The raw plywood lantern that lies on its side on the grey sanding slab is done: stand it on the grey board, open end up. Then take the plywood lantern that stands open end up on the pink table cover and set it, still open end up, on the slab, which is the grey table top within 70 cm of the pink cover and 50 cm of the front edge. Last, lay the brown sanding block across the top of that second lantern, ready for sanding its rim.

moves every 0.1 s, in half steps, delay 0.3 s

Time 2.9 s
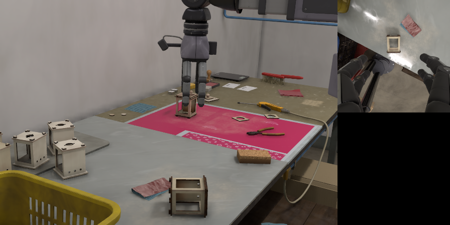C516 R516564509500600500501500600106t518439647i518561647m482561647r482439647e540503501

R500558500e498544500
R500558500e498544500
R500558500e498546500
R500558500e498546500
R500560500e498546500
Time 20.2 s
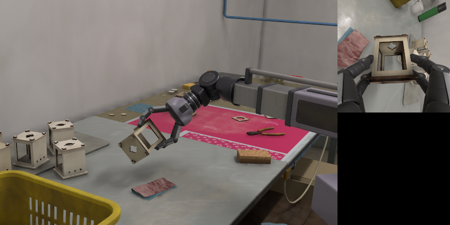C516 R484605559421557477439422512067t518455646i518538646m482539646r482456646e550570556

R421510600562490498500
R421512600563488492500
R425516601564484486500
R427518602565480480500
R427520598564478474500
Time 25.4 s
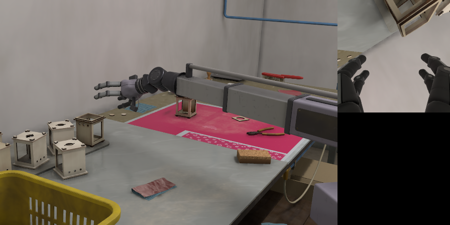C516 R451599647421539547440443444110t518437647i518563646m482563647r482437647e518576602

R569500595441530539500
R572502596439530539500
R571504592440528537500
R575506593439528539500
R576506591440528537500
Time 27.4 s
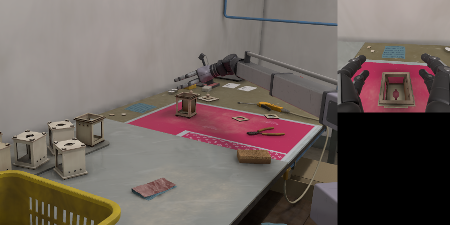C516 R522601728419541541546501589110t518437647i518563646m482563647r482436647e579576679

R502534498491500484500
R506552499487500475500t500502500i500499500m500499500r500501500
R513560498484502468500t500504500i500493501m500494501r500505501
R517564497482504466500t500499500i500499500m500499500r500501500
R520564494481502464500t500501501i500495501m500495501r500505501
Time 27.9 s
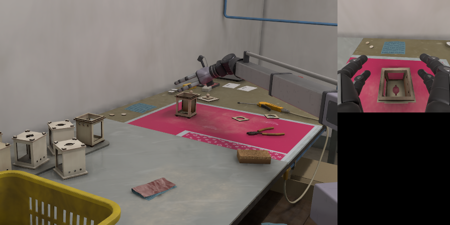C516 R523608728424552539546500589104t518440647i518560646m482560646r482440646e577576680

R518558491480500465500t500499500i500502500m500501500r500499500
R516552491482500468500
R514538493487502475500
R511524494491502482500
R507512497496500491500
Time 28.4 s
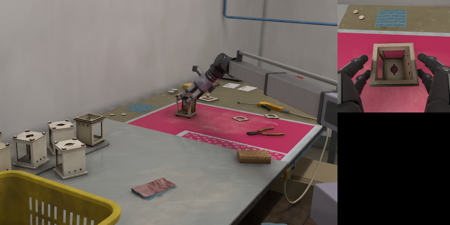C516 R528624726445578529547500588101t518441647i518558647m482558647r482442647e570576685

hold
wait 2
Rt500507500i500496500m500496500r500504500
Rt500512500i500490500m500490500r500510500
Rt500512500i500489500m500489500r500511500
Rt500508500i500489500m500489500r500511500
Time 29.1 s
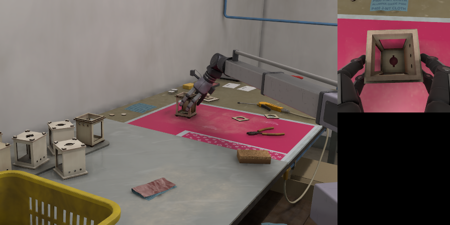C516 R530627726452583526547500588101t518442647i518558647m482558647r482442647e568576686

Rt500504500i500489500m500489500r500511500
Rt500503500i500489500m500489500r500511500
Rt500504500i500488500m500489500r500511500
Rt500507500i500501500m500501500r500499500
Rt500497500i500499500m500499500r500501500
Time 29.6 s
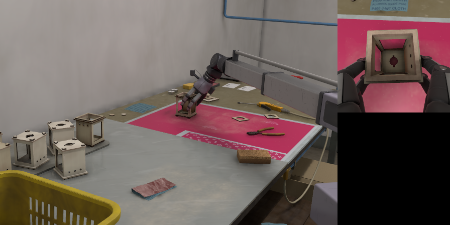C516 R530627726452583526547500588072t518455647i518542647m482542647r482457647e568576686

Rt500500499i500492499m500492499r500509499
Rt500503499i500482497m500483497r500516497
Rt500510499i500481497m500480497r500520497
Rm500482497
Rt500507500
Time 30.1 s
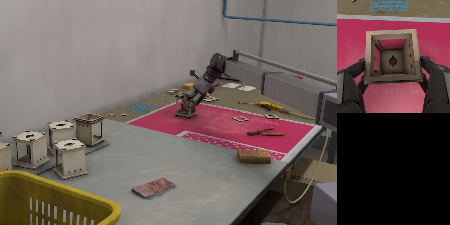C516 R530627726452583526547500588067t518456646i518540647m482540647r482457647e568576686

Rt500505500i500483497
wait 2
R500496500
R500482500e500482502
R500466500e500466502
R500458500e500458502
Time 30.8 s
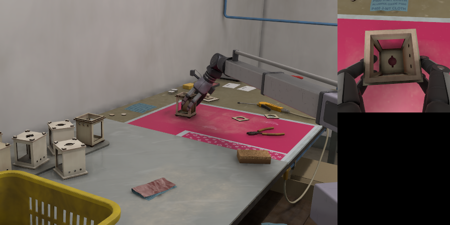C516 R530627726452583526547500588063t518460646i518539647m482539647r482456646e568575686

R500462500e500462502
R500476500e500476502
hold
hold
R500502500
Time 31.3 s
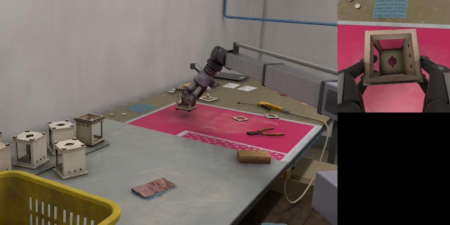C516 R530618726452583526547500588063t518460646i518539647m482539647r482456646e568567686

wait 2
R500500482500498500500
R496500450500496500500
R493500415500492500500
R491500390500490500500
R494500378500490500500
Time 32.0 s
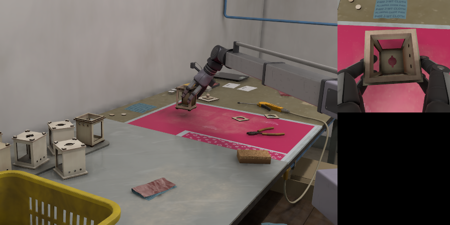C516 R530618723451583526547500588063t518460646i518539647m482539647r482457646e568567682

R496500377500490500500
R499500375500488500500
R499500375500488500500
R501500374500488500500
R502500376500488500500
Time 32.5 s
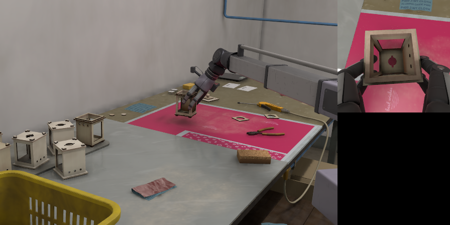C516 R529618693450584522539499592063t518460646i518539647m482539647r482456646e569567654

R504500376500488500500
R507500375500488500500
R509500375500488500500
R512500378500488500500
R513500376500488500500
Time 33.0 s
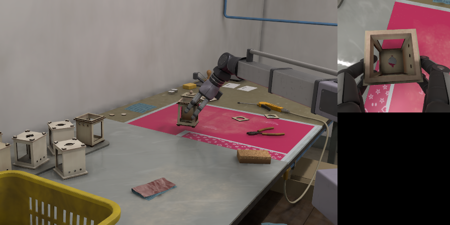C516 R529618660447583517528499596063t518460646i518539647m482539647r482456646e573567623

R515500374500488500500
R517500377500488500500
R520500380500488500500
R519500385500488500500
R519500396500490500500
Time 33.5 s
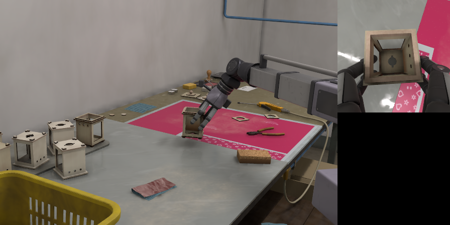C516 R533618626446583512518498598063t518460646i518539647m482539647r482456646e578567594

R517500416500492500500
R514500440500494500500
R507500467500496500500
R503500486
hold
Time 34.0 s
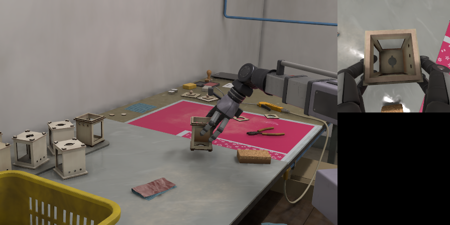C516 R539618599445583507509497600063t518460646i518539647m482539647r482456646e585567572

hold
hold
R500506500
R500520500e500520500
R500534500e500534500
R500542500e500542500
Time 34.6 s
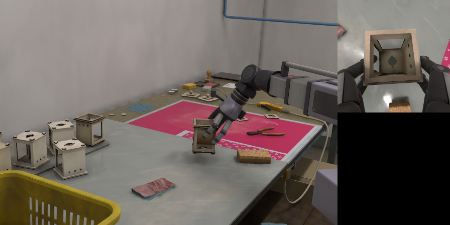C516 R539618596445583507508497600063t518460646i518539647m482539647r482457646e585567570

R500538500e500538500
R500522500e500522500
hold
hold
Rt500503500i500488498m500488498r500514499
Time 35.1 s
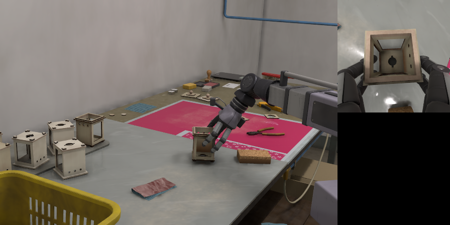C516 R539627596445583507508497600063t518460646i518539647m482539647r482457646e585576570

Rt500501500i500496500m500496500r500504500
Rt500499500i500501500m500501500r500499500
Rt500499500i500501500m500501500r500499500
Rt500498500i500502500m500502500r500498500
Rt500497500i500502500m500502500r500498500
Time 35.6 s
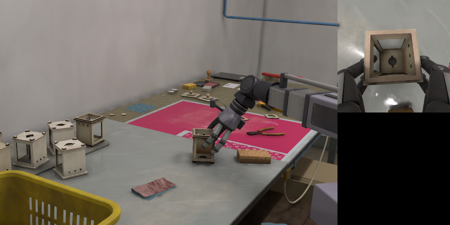C516 R539627596445583507508497600065t518459646i518540647m482541647r482456646e585576570

Rt500493500i500508500m500507500r500494500
Rt500489500i500512500m500512500r500489500
Rt500485501i500516500m500516500r500485500
Rt500484501i500516500m500516500r500485500
Rr500491500
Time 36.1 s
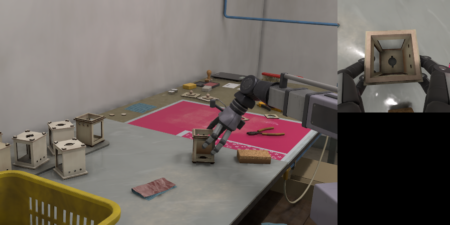C516 R539627596445583507508497600080t518452646i518548647m482547647r482449647e585576570

Rr500497500
hold
Rt500501500
hold
hold
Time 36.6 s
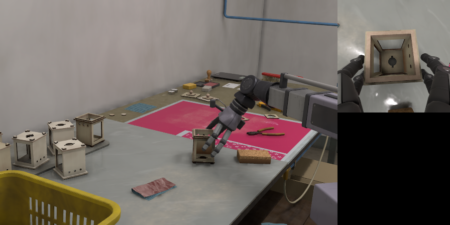C516 R539627596445583507508497600111t518436647i518563647m482563647r482436647e585576570

R504500501
R522496500499500504500
R545490499500500510500
R568482497501498515500
R584480499501496516500
R585480505499494516500
R576484509498492512500
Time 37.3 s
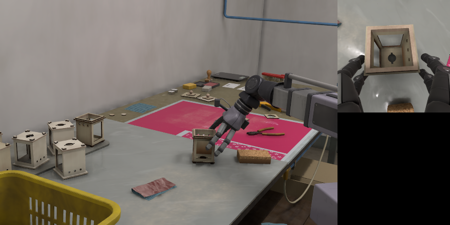C516 R546625596441581507508498600110t518437647i518563647m482563647r482436647e595576570

R557490511498492508500
R536496511497492504500
R517500507
R505500503500498500500
R500500500
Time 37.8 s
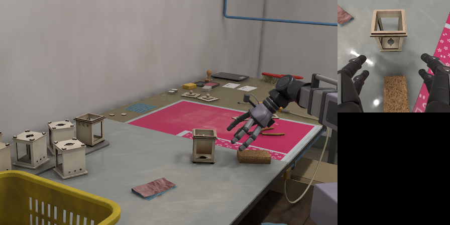C516 R564621598432574502502499600110t518437647i518563647m482563647r482436647e613576574

hold
hold
hold
R504516501500500488500t500505500i500496500m500495500r500505500
R510532500499500475500t500511500i500490500m500490500r500511500
R517544497499502465500t500511500i500489500m500489500r500512500
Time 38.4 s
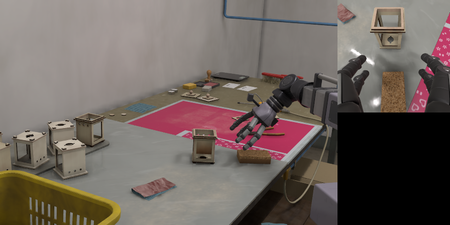C516 R566621599432574500500500600110t518437647i518563647m482563647r482436647e614576574

R525548497498502457500t500508500i500490500m500491500r500505500
R531546498499502453500t500504500i500496500m500496500r500505500
R533540498500500451500t500495500
R531530498499500455500t500498500i500493500m500492500r500511500
R529520500498500461500t500499500i500499500m500499500r500501500
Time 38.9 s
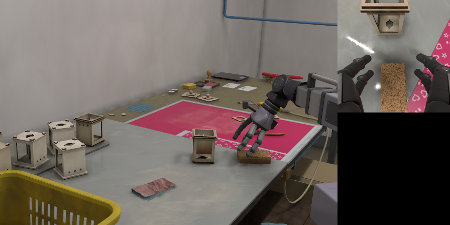C516 R571631598455589500501500600087t518449647i518552647m482551647r482447647e605576575

R522512500498500469500t500503500i500498500m500498500r500502500
R516506499500500480500t500504500i500502500m500503500r500497500
R508504500500500490500r500498500
hold
R500500500
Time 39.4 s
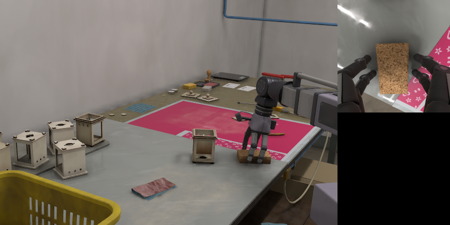C516 R579637598488599500501500600085t518448647i518548647m482548647r482452647e596576575

hold
Rt500503500i500498500m500498500r500502500
Rt500508500i500493500m500492500r500508500
Rt500512500i500489500m500489500r500512500
Ri500489500m500489500r500512500
Ri500489500m500489500r500512500
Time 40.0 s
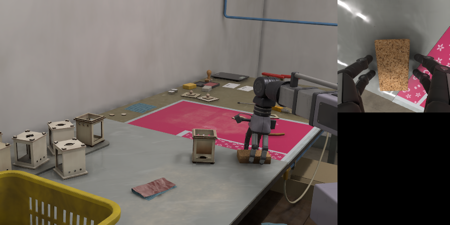C516 R580637598491600500501500600081t518452647i518549647m482549647r482452647e595576575

Rt500508500i500489500m500489500r500510500
Rt500501500i500500499m500500499r500500499
Rt500504499i500494499m500494499r500507499
Rt500509498i500487497m500487497r500514497
Rt500512497i500481496m500481496r500520496
